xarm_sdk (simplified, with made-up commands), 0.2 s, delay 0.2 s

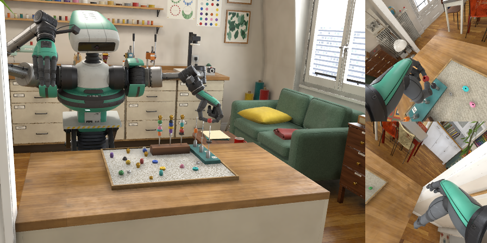R 575 -176 358, 0 0 -100, 100 0 0, 96, tips 15 -12 123, 21 106 124, 4 106 125, -13 107 122, -28 104 102. L 545 428 179, 16 -7 -98, -40 -92 0, 6, tips 18 -32 106, 18 -61 108, 7 -44 65, -10 -42 57, -21 -42 52. Base. Camera 1923 -144 563, -92 30 -25, 30 95 5
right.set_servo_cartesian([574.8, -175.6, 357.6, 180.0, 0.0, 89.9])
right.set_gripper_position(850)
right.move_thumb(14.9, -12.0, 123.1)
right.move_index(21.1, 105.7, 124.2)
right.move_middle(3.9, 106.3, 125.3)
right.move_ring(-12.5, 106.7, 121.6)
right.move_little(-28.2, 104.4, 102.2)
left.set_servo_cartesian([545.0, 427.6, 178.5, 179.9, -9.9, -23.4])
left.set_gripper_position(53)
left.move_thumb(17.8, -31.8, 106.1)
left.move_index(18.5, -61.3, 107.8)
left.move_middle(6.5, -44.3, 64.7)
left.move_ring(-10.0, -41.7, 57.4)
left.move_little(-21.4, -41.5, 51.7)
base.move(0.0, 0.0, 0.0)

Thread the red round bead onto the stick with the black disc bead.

right.set_servo_cartesian([574.9, -176.0, 357.3, 180.0, 0.0, 89.9])
left.set_servo_cartesian([540.3, 432.3, 174.5, 180.0, -10.1, -23.6])
left.set_gripper_position(0)
left.move_thumb(17.9, -33.4, 104.8)
left.move_index(19.1, -57.0, 106.0)
left.move_middle(6.6, -44.4, 64.7)
left.move_ring(-10.2, -41.5, 57.5)
left.move_little(-21.0, -41.5, 51.6)
